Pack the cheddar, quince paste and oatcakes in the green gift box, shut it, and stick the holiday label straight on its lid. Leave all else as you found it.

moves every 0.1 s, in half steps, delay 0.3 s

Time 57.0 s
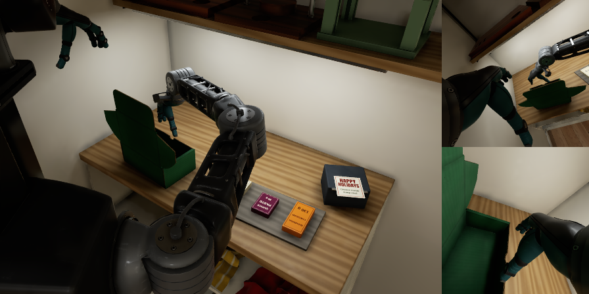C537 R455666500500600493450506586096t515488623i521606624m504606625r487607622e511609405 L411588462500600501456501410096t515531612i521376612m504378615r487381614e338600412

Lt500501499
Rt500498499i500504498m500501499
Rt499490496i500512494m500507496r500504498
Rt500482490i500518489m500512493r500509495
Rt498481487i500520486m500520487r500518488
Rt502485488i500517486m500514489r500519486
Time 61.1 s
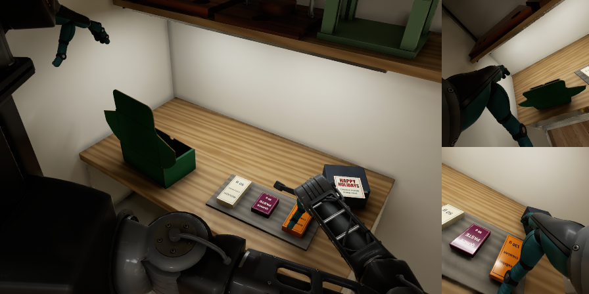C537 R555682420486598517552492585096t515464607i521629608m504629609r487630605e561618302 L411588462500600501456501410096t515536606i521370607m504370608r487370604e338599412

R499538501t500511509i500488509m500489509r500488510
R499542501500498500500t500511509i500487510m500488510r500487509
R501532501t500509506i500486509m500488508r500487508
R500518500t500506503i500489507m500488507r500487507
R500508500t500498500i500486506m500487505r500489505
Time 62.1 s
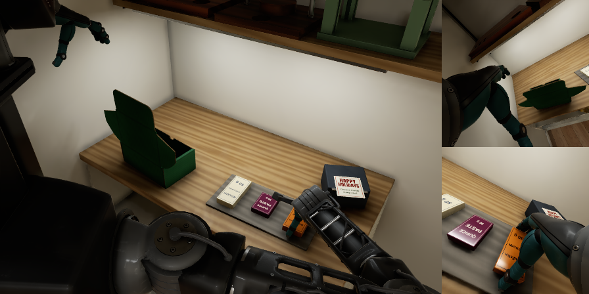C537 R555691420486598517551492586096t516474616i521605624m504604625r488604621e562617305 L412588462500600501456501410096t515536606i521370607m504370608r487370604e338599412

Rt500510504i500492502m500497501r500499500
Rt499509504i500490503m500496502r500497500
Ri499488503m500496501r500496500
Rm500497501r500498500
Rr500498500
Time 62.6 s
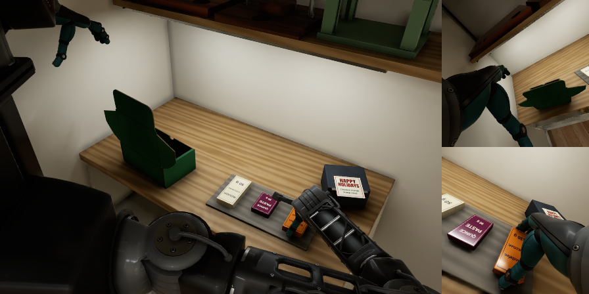C537 R555691420486598517551492586096t516479618i521605625m504605625r487603622e562617305 L412588462500600501456501410096t515536606i521370607m504370608r487370604e338599412

Rm500499500
hold
R500498500
R500480500
R500458500
R499432501500500500500t500509503i500492502m500499500r500497501
R492420506500496500500t500506502i500496501r500498500e496500487
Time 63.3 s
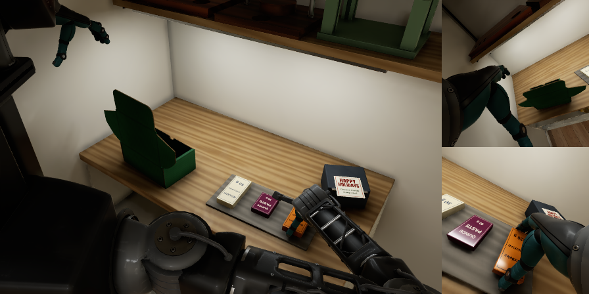C537 R555690420486598517551492586096t515477617i521603625m504602626r487602621e562617305 L412588462500600501456501410096t515536606i521370607m504370608r487370604e338599412

R465430521500486500500t500504501e503502508
R437448538500476500500t500503501i500500501m500499500e511498537
R434470544500476500500t500493498i500504498m500498500r500501500
R463488526500486500500t500496500i500504498
R489500506r500501500
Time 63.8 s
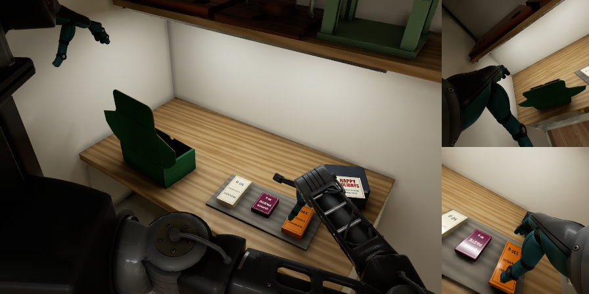C537 R552675422486598516548492587096t515486620i521595627m504601626r487598622e561617303 L412588462500600501456501410096t515536606i521370607m504370608r487370604e338599412

hold
Rt500503502
Rt500507503
R500500500i501509498
Rt500506502
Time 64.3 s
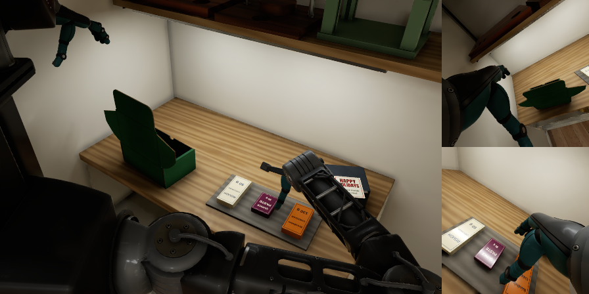C537 R544671427484598515538492592096t515484621i520595627m504600626r487599622e563616309 L412588462500600501456501410096t515536606i521370607m504370608r487370604e338599412

Rt500505501
R501500499t500504501i500503499
R516498487500506500500t500496499i500508497m500507497r500507497
R532496473500512500500t500482492i500517492m500517492r500515494
R548502460500518500500t501474485i500524485m500526486r500524488
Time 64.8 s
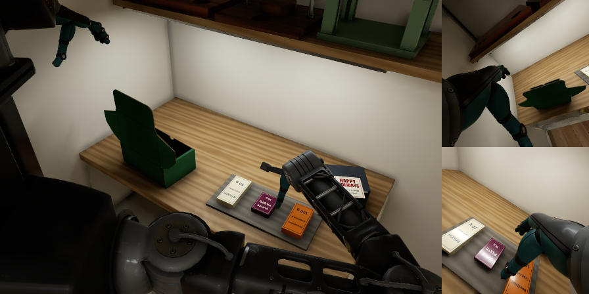C537 R543671427484598515538492592094t515491624i521601626m504600626r487600622e563616309 L411588462500600501456501410096t515536606i521370607m504370608r487370604e338599412

R552512456500520500500t500478486i500520487m500520489
R538530470500514500500t499487489i500513488m500513491
R518546487m500506496r500508494
R504550499t498498498e501506507
R500540500t500499499m500502499
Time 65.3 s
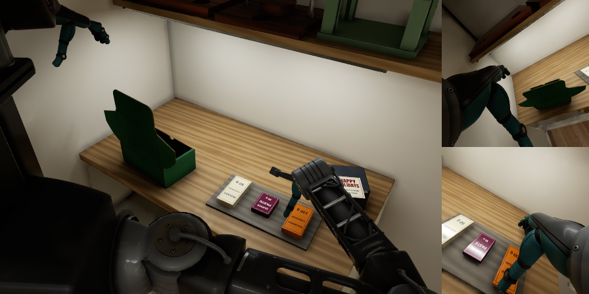C537 R552672420486598517548492587096t516469612i521622615m504623614r487621612e561617301 L412588462500600501456501410096t515536606i521370607m504370608r487370604e338599412

R500522500
R500510500
R500502500
hold
R500502500t500503503i500496504m500495504r500496504
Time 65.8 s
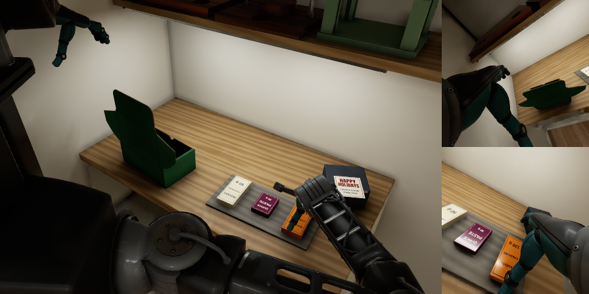C537 R554681419486598517550492586096t514464608i521628608m504629609r487629606e561617301 L411588462500600501456501410096t515536606i521370607m504370608r487370604e338599412

R500516500t500511509i500489509m500487510r500488510
R500532503t500512509i500488509
R500538503t500511507i500487509m500488509r500487509
R499532501t501507504i500488508m500488508r500487508
R500518500i500489507m500488506r500487506
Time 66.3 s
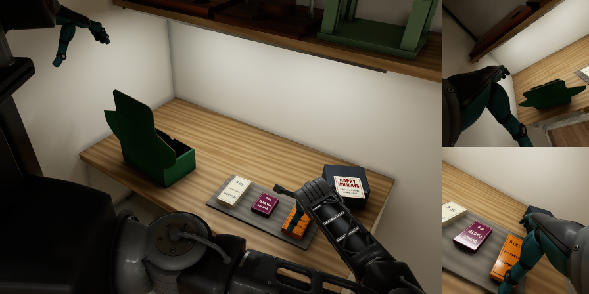C537 R554684419486598517550492586096t515470613i521622614m504622616r487622612e561617301 L412588462500600501456501410096t515536606i521370607m504370608r487370604e338599412

Rt500496499i500486505m500487503r500487503
Rt500494496i500497501m500500499r500495501
Rt500503501i500495502m500498501r500496500
R500500500t500512504i500491503m500495501r500498500
Rt500517506
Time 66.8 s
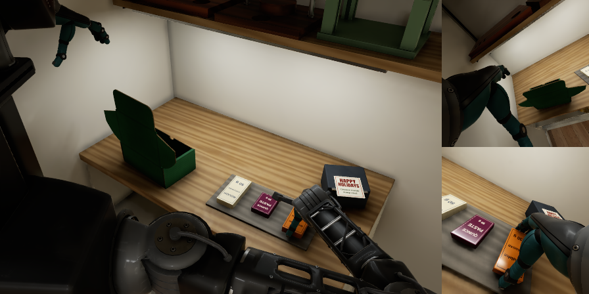C537 R554690419486598517550492586096t515476617i521603625m504603625r487603621e562617303 L411588462500600501456501410096t515536606i521370607m504370608r487370604e338599412

Rr500497501
Rr500497501
Rt499511504i499491502r500496501
Ri499490502m500496500r500497501
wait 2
R500480500
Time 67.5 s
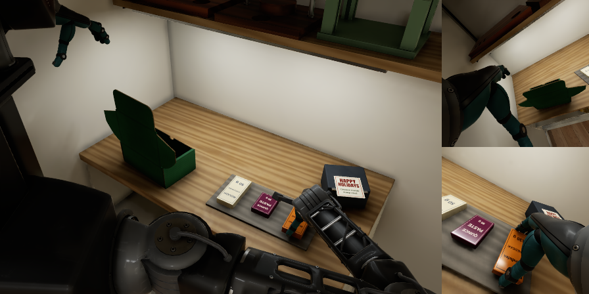C537 R554689419486598517550492586096t516479618i521603625m504602626r487601622e562617303 L412588462500600501456501410096t515536606i521370607m504370608r487370604e338599412

R500456500i500492502r500499500
R496430501e494500480
R489422506500496500500t500508502i500496501e496504487
R460432523500484500500t500503501
R438452540500476500500t500485495i500506498m500501500
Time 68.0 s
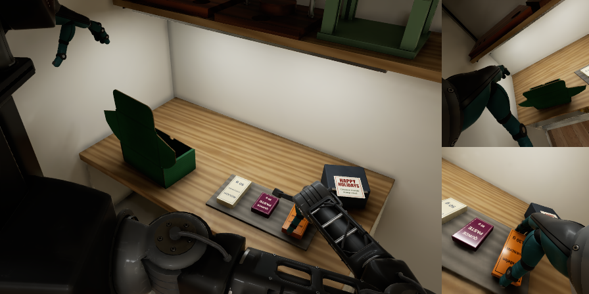C537 R554685419486598517550492586096t515484620i521597627m504599626r487600622e561617302 L411588462500600501456501410096t515536606i521370607m504370608r487370604e338599412

R449478534500480500500t500492499
Rt500496500
R499502499t500504502
Rt500507503m500501500
hold
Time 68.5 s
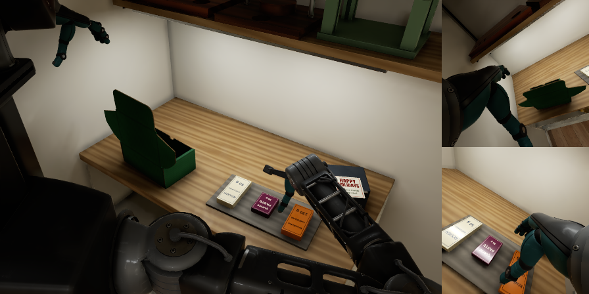C537 R545671424484598515540492591096t515484620i521596627m504598626r487600622e563616306 L411587462500600501456501410096t515536606i521370607m504370608r487370604e338599412

hold
Rt500503501
R500500500t500503501
Rt500506501i500498500m500498500r500498499
R500500500500492500500t500506502m500499500
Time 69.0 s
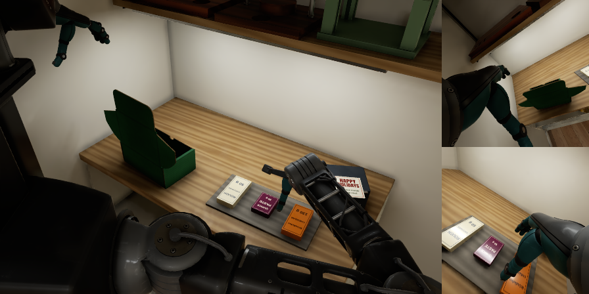C537 R544671425484598515538492592095t515489623i521600625m504599626r487600622e563616306 L411588462500600501456501410096t515536606i521370607m504370608r487370604e338599412

R501500499500482500500t500503500m500498500
R501502499500472500500t500503501i500498501
R501504499499464499500t500500499i501500500
R503502500499462499500t500503501i500497501
R504502499500462500500t500508501i500494500m500498500
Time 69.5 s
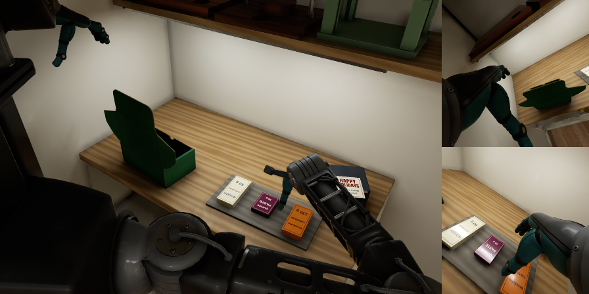C537 R545671425483598514533492594087t515496625i521598625m504598626r487598621e563616306 L411588462500600501456501410096t515536606i521370607m504370608r487370604e338599412

R503502497500462500500t500499499i500501499m500500499
R503502497500460500500t500501500i500501500m500499500
R503502497500460500500t500495499i500505500m500501500
R504504496499460501500t500497499i500502500
R504504496499462499500
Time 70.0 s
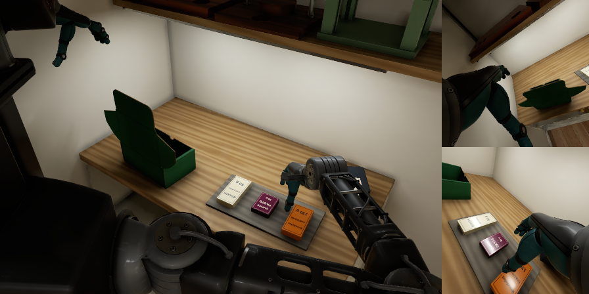C537 R545672424480598507502493600078t515501626i521593626m504596625r487598621e563615307 L412588462500600501456501410096t515536606i521370607m504370608r487370604e338599412

R507502496499462499500
R508502494500462500500
R510502493500460500500
R511504491499460499500
R513504490499462499500
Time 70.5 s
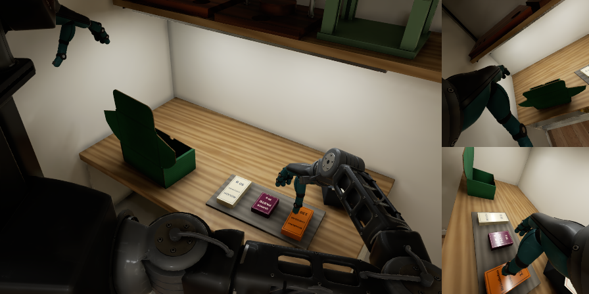C537 R546673423479598499468494594086t515496624i521597626m504597625r487598621e564615312 L411588462500600501456501410096t515536606i521370607m504370608r487370604e338599412

R514502489500462500500
R514502489500462500500
R514504489499460501500
R516508487497462500500
R516516487499462499500
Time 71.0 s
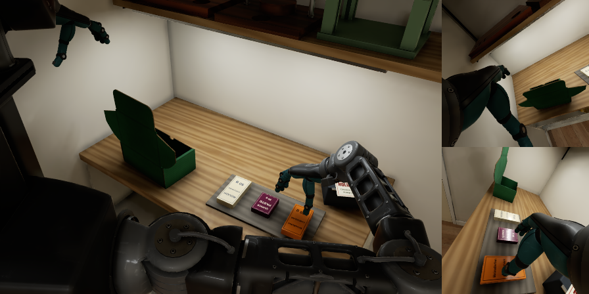C537 R549674420481598492438494578086t515496624i521598626m504597625r487598621e565614320 L411588462500600501456501410096t515536606i521370607m504370608r487370604e338599412

R514526489499464499500
R510534493499476499500
R506538497
R501526499500498500500
hold
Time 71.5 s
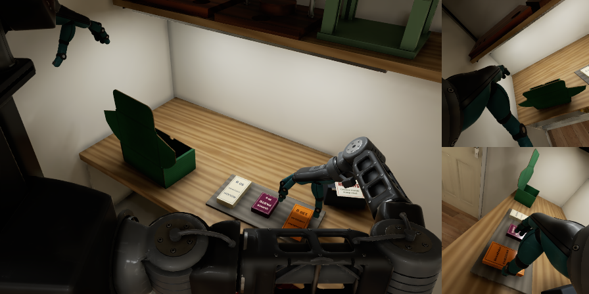C537 R553676417484598486417494555086t515496624i521598626m504597625r487598621e566613329 L412588462500600501456501410096t515536606i521370607m504370608r487370604e338599412

hold
R500500500
R500502500t500505500i500496500m500496500r500494500
R499516499t500513500i500489500m500488500r500487500
R497534497500502500500i500489500r500487500
R497538497t500512500i500489500m500488500r500487500
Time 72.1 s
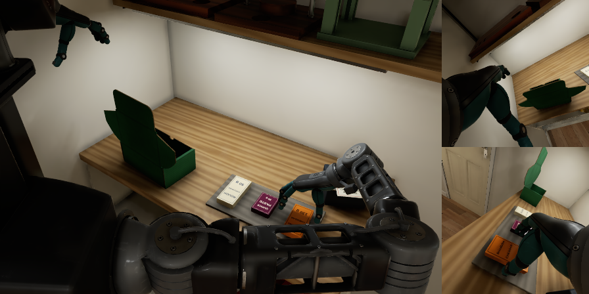C537 R554682416486598485413495549086t515496624i521598626m504597625r487598621e566613331 L412588462500600501456501410096t515536606i521370607m504370608r487370604e338599412

R499532499t500511500i500489500m500488500r500488500
R500518500t500511500i500489500m500488500r500489500
Rt500498500i500490500m500495500r500500501
Rt500503500i500499500m500500499r500500501
Rt500514499i500496499m500498499r500499500
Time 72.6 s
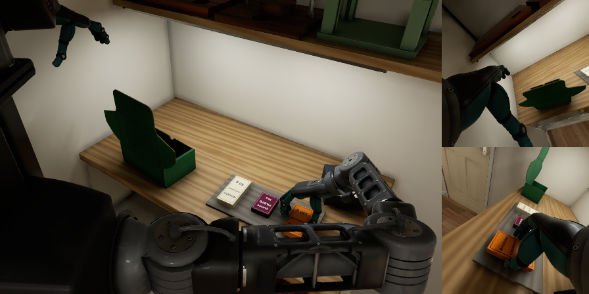C537 R553688416485598485413495550056t515511624i521582626m504581626r487580621e566614332 L411588462500600501456501410096t515536606i521370607m504370608r487370604e338599412

Rt501524497i500493499m500496499r500496499
Rt501525496i499489498m500494499
Rt501525496i499487498m500491499
hold
Rm500491498
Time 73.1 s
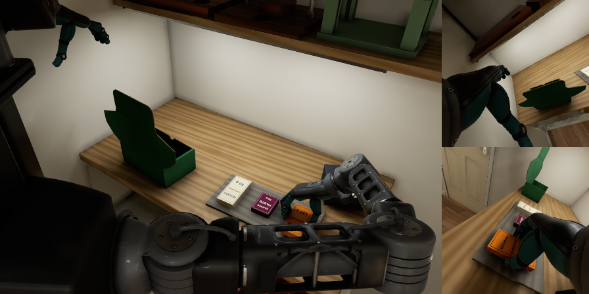C537 R553689416486598485413495550052t515512625i521579626m504579625r487579622e566614333 L412588462500600501456501410096t515536606i521370607m504370608r487370604e338599412

Ri500487498
R500500500
R500490500
R503476500
R503446500
R499422504
R475420517500502500500
R448436533
R424458548500504500500
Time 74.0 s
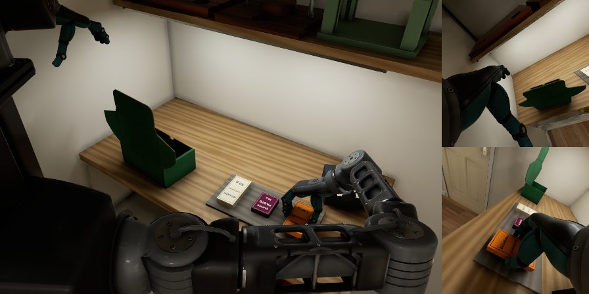C537 R554684415486598485413495549051t515513625i521578625m504578625r487578622e566613331 L411588462500600501456501410096t515536606i521370607m504370608r487370604e338599412

R411478558500506500500
R405488561499506501500
R404490560499504501500e493484558 Le499500499
R405490561501504501500e489480559
R405488561503506500500
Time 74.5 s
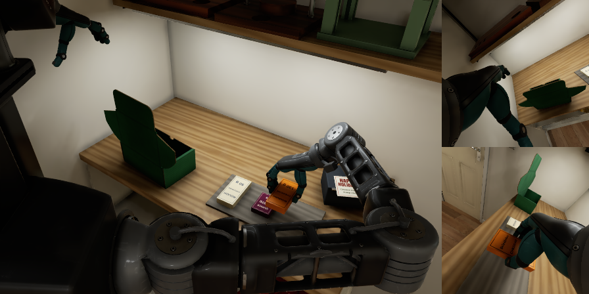C537 R540670425486598485415495552051t515513625i521578625m504578625r487578622e566612334 L411588462500600501456501410096t515536606i521370607m504370608r487370604e338599412

R404492560500506500500
R404490560500504500500
R405490561500504500500t500525495
R405490561501506501500e469480574
R404490560501506501500
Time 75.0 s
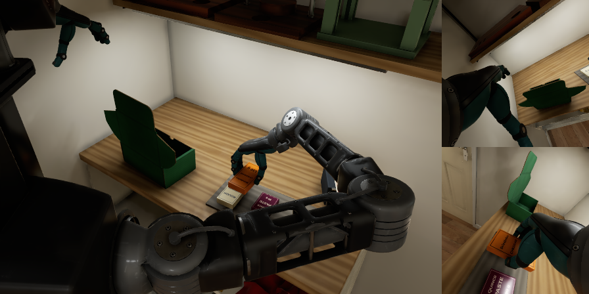C537 R518668439485598486417495555051t515513625i521578625m504578625r487578622e563608350 L412588462500600501456501410096t515536606i521370607m504370608r487370604e338599412

R405490561501506501500
R405490561
R405490561500504500500e447482574
R405490561501506499500
R405490561501506499500
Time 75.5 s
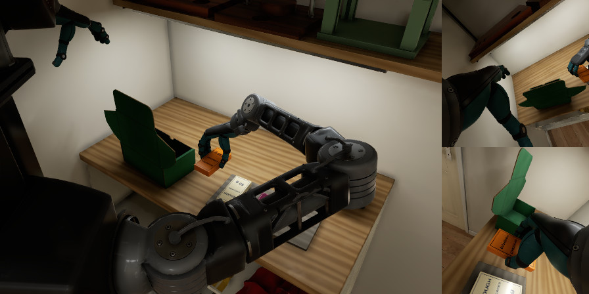C537 R491666456484598486420495559051t515513624i521578625m504578625r487578622e554604370 L412588462500600501456501410096t515536606i521370607m504370608r487370604e338599412

R404490560501506501500
R404490560501506501500e427490563
R405490561500506500500e417492564
R408490558t499524495e415498557
R429502546501504501500e434504541
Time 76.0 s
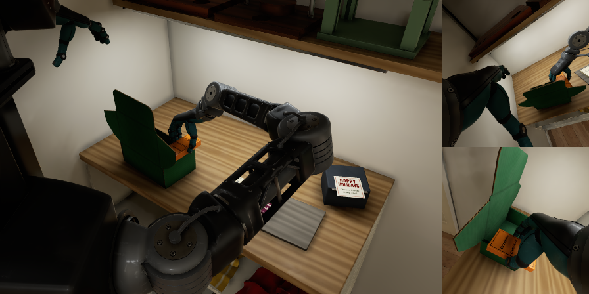C537 R467663472483598487422495563051t515513624i521578625m504578625r487578622e539602388 L411588462500600501456501410096t515536606i521370607m504370608r487370604e338599412

R459518527e460510523
R486516511
hold
hold
R500500500
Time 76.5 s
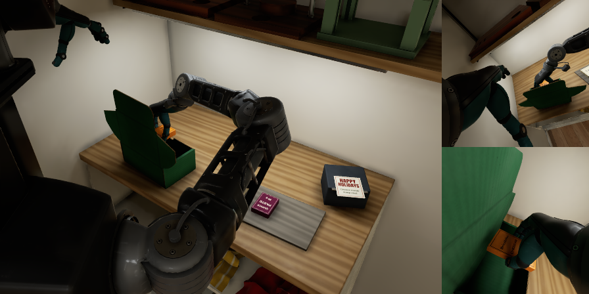C537 R447663484482598487425495565051t515513624i521578625m504578625r487578622e521602401 L411588462500600501456501410096t515536606i521370607m504370608r487370604e338599412

R500502500
R499514499
R499528499
R497550497
R494566497
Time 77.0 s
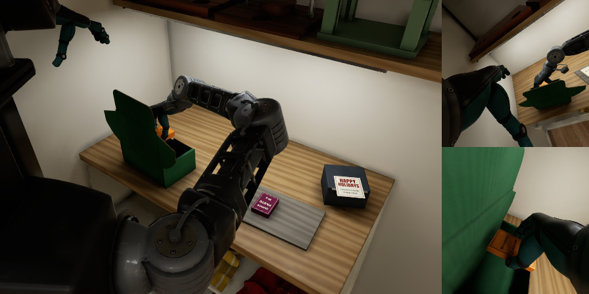C537 R447665484482598488425494565051t515513624i521578625m504578625r487578622e520602401 L411588462500600501456501410096t515536606i521370607m504370608r487370604e338599412

R494580497
R497580497e490534504
R499566499e489530506
R500548500
R500532500
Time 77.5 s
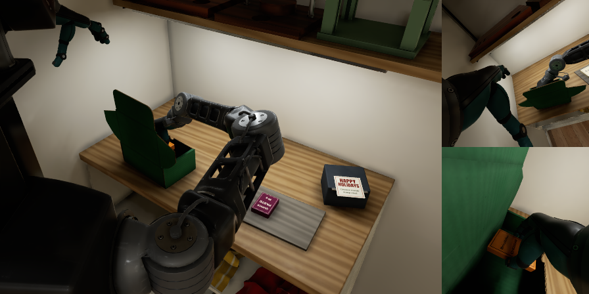C537 R446678484482598488425495565051t515513624i521578625m504578625r487578622e519610402 L411588462500600501456501410096t515536606i521370607m504370608r487370604e338599412

R500522500
hold
R500504500
hold
hold
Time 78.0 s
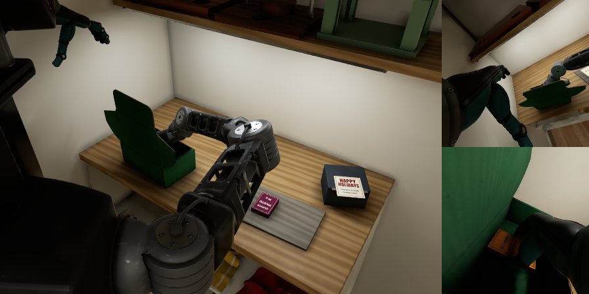C537 R446690483482598488425494565051t515513624i521578625m504578625r487578622e517616403 L411588462500600501456501410096t515536606i521370607m504370608r487370604e338599412

R500500500t500520497i500490499m501494499r500497500
Rt500508500i500496500m500498500r500499500
Rt500499500i500501500m500501500r500501500
Rt500497500i500503500m500503500r500503500
Rt500496500i500505500m500505500r500505500
Rt500486500i500516500m500516500r500515500
Rt500485500i500516500m500517500r500517500
Rt500489500m500512500
Rt500497500
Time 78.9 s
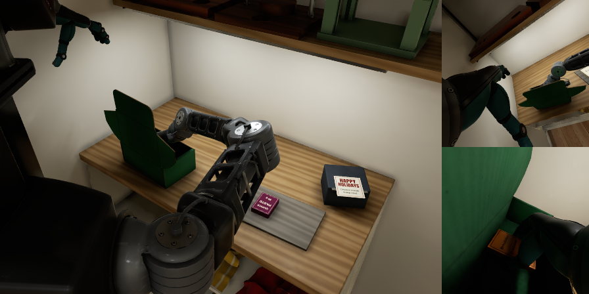C537 R446691483482598488425494565057t515509624i521581626m504581625r487581622e517616403 L412588462500600501456501410096t515536606i521370607m504370608r487370604e338599412

hold
Rr501500500
R500498500
R500494500
R501474501
R501448501
R503416503e510450496 Le500498500
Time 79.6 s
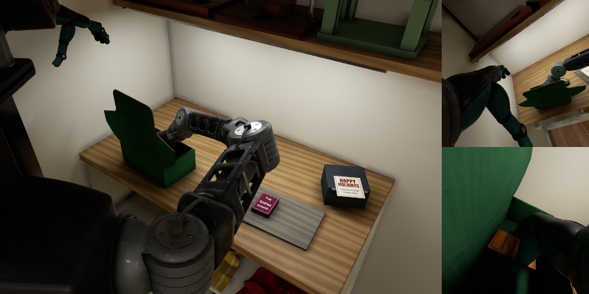C537 R446691483482598488425494565086t515496625i521597626m504597626r487598622e517616403 L411588462500600501456501410096t515536606i521370607m504370608r487370604e338599412

R504396504e511440494
R517392497500500497500e520442489
R532404484500498497500e535448476
R561442464501496499500e558462462
R585480449501496499500
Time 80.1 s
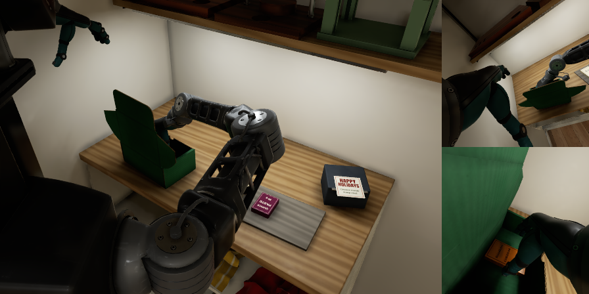C537 R446675484482598488425494565086t515496625i521597626m504597626r488598622e520608402 L412587462500600501456501410096t515536606i521370607m504370608r487370604e338599412

R599504440503496497500
R602508437503494497500
R600508439503494497500e575506430
R600510439501494496500e568504426
R600508439501494496500e562506423
